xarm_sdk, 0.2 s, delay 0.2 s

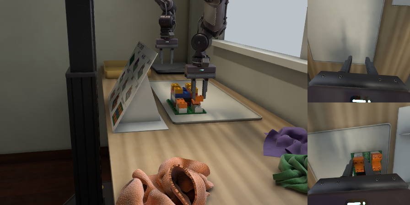R 336 -123 76, -1 -1 -100, -100 4 1, 30. L 305 347 135, 1 0 -100, -100 3 -1, 40. Base. Camera -33 -1217 394, 16 94 -29, 99 -17 1
right.set_servo_cartesian([335.9, -122.8, 76.1, 179.6, -0.3, -92.2])
right.set_gripper_position(236)
left.set_servo_cartesian([305.3, 346.6, 135.4, -179.6, 0.0, -91.9])
left.set_gripper_position(313)
base.move(0.0, 0.0, 0.0)

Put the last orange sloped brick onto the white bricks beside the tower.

right.set_servo_cartesian([336.5, -121.3, 61.7, 179.6, -0.3, -92.2])
right.set_gripper_position(0)
left.set_servo_cartesian([305.4, 346.7, 135.4, -179.6, 0.0, -91.8])
